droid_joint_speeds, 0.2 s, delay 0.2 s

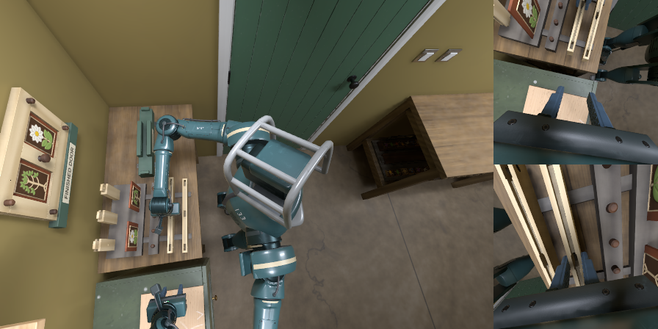R joints 80 20 -97 103 -102 82 -4, 394 -24 71, 0 0 -100, 100 -5 0, 22. L joints 105 77 -101 119 -69 79 -50, 370 269 214, -1 -35 -94, -100 1 1, 44. Torso joints 444. Base. Camera 208 142 1132, -17 -32 -93, -98 14 13

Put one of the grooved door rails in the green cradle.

[0.11, 0.64, 0.09, 0.12, 0.16, 0.04, -0.58, 0.92, 0.00, 0.00, 0.00, 0.00, 0.00, 0.00, -0.01, 0.60, 0.000, 0.000, 0.000, 0.00]
